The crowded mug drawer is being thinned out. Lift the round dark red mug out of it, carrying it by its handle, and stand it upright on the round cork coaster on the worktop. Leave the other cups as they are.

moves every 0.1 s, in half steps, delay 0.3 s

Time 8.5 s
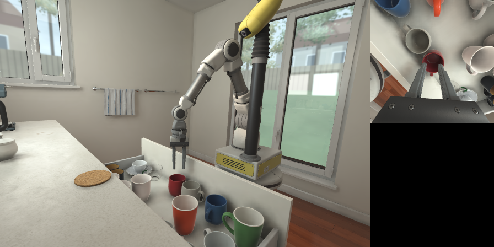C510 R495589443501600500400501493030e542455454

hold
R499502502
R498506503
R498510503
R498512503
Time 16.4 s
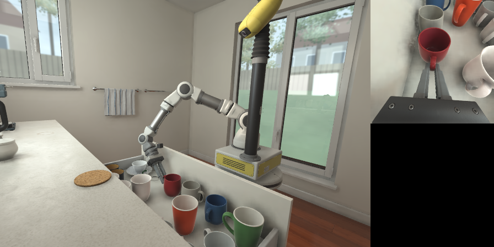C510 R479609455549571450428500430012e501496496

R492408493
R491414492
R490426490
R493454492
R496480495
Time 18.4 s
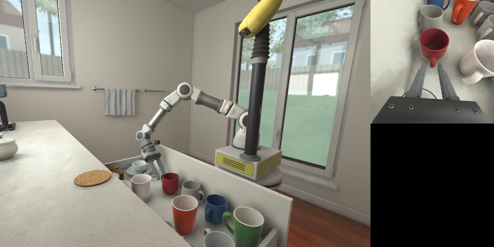C510 R476609459549571449428500430030e500499497

R500500500
hold
R500500500500500500470
hold
hold
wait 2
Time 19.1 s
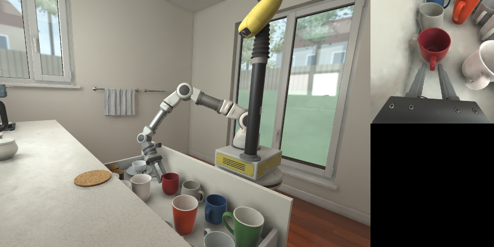C510 R477610458549571449428500430016e500500497

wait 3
R500482500
R500462500
R501434498
R498418499
R495406497
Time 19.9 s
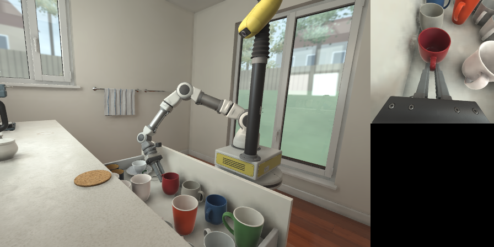C510 R477607458549571450428500430012e501497497

R492406493
R490414490
R490424490
R492452493
hold
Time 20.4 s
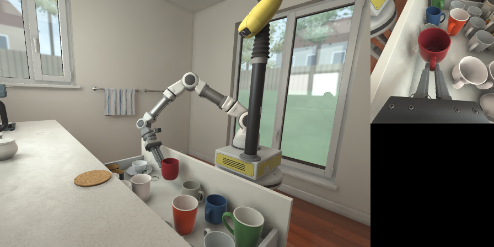C510 R476587457549571450428500430012e507484496

hold
R500498500
hold
R494480490498506499500
R484450472498514499500
R473420455498524499500
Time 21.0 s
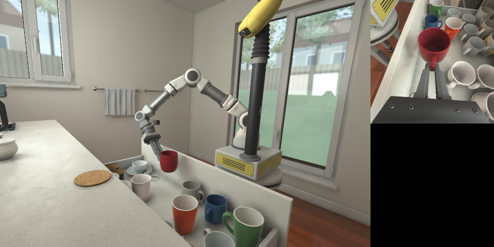C510 R475581456549571450428500430012e509481495

R467404444499528497500
R464400438499532497500
R460402433498534499500
R457410427498536499500
R453420418498538499500
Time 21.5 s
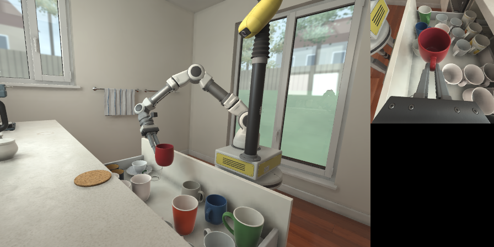C510 R469566447541571442418500443012e515473492

R449432408498540499500
R447448403497542501500
R444464401497542501500
R444478401498542499500
R443488398498542499500
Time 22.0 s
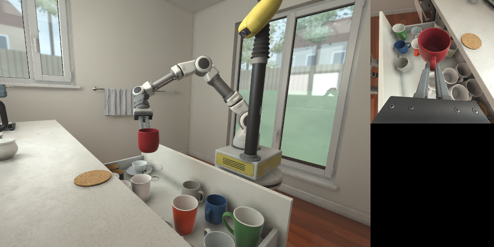C510 R458547428521571433404501471012e521465484

R442496395497542501500
R443510398499542502500
R445528404500540500500
R455544421500532500500
R469554445497522501500
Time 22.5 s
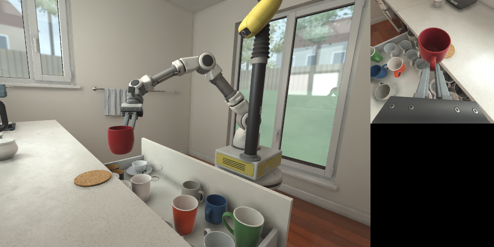C510 R445543403496570429400501506012e521466473

R483548474499512502500
hold
R497508501
hold
R499500502497500501500
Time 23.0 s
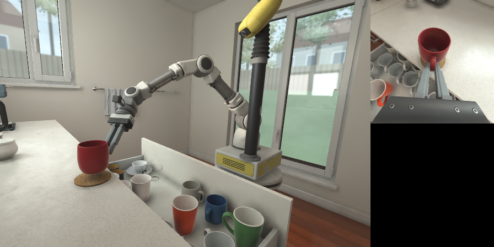C510 R437553389482571432404501526012e517471465

hold
hold
hold
R500502500
R500504500499500502500
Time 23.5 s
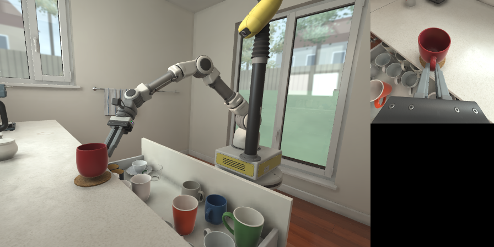C510 R436553389482570431404501526012e517471466

R498506499
R498506499
R497508501
R500510500
R500510500
R500510500
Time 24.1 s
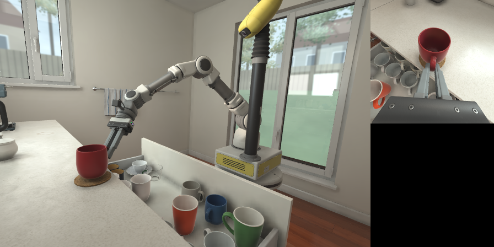C510 R436555389481570432404500526012e516472466

R500498500
hold
hold
hold
hold
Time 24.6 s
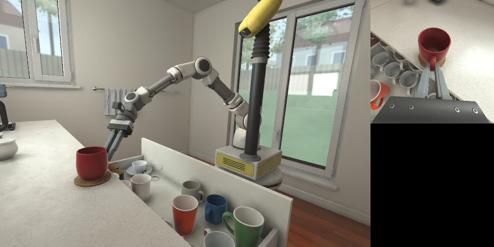C510 R436556389481570431404500526012e516472466

hold
R502498501500500500540
R501498503500500500540
R501498503500500500540
R501498505500500500540
R504486514500500500538
R508472526
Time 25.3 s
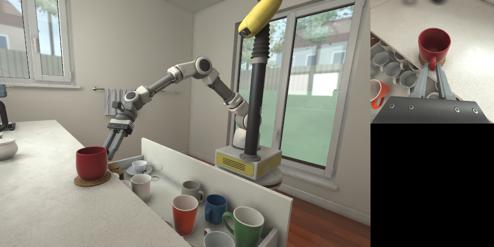C510 R436556389481570432404500526034e516472466

R511454541
R516438553
R515426559
R515420555
R511426545
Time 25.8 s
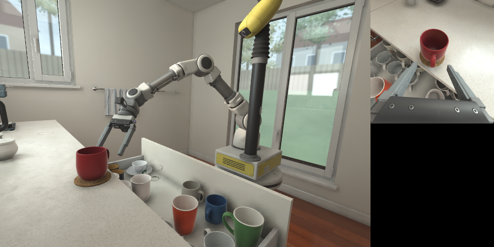C510 R438550395481570432404500526080e521466470

R510436538
R507460525
hold
hold
hold
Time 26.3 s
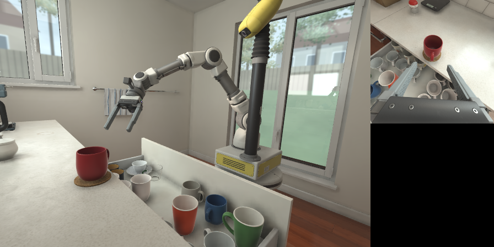C510 R441532406481570432404500527080e530459475

hold
hold
hold
hold
hold
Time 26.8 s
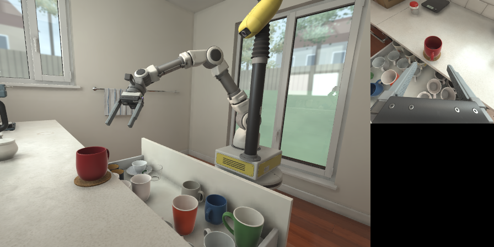C510 R441531407481570432404500526080e530458475

hold
hold
hold
hold
hold
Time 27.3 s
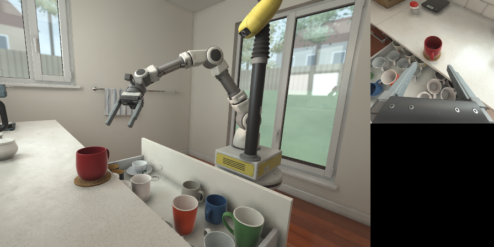C510 R441532407481570432404500526080e530458475

done
